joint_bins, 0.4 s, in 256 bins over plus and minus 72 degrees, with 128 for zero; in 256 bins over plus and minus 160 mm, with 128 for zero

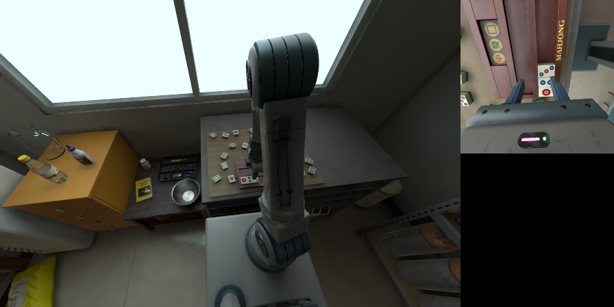R joints -15 24 -20 141 26 19 58, 378 -13 71, 0 1 -100, -100 -7 0, 53. Torso joints 531. Base. Camera -3 142 735, 61 -7 -79, -11 -99 0

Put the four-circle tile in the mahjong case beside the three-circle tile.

116 142 128 98 123 145 132 130 128 128 128 128
